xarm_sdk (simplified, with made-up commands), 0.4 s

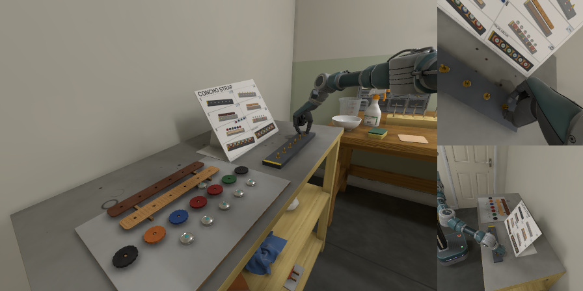R 382 -754 34, -16 4 -99, 96 -21 -16, 7, tips 15 31 124, 16 63 125, 7 45 70, -10 42 62, -21 39 58. Base. Camera 283 194 352, 47 -80 -37, -88 -47 -9
arm.set_servo_cartesian([382.1, -753.8, 34.3, -170.7, -0.2, 77.7])
arm.set_gripper_position(66)
arm.move_thumb(15.3, 31.3, 124.1)
arm.move_index(15.6, 62.6, 125.2)
arm.move_middle(6.6, 45.0, 70.4)
arm.move_ring(-10.0, 41.5, 62.0)
arm.move_little(-21.3, 39.1, 58.0)
base.move(0.0, 0.0, 0.0)

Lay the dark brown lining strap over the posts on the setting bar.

arm.set_servo_cartesian([376.1, -752.6, 55.4, -172.0, 0.0, 77.8])
arm.move_thumb(15.8, 31.2, 124.2)
arm.move_index(15.5, 62.6, 125.1)
arm.move_middle(6.1, 44.8, 72.9)
arm.move_ring(-10.0, 41.6, 64.6)
arm.move_little(-20.9, 39.1, 58.5)
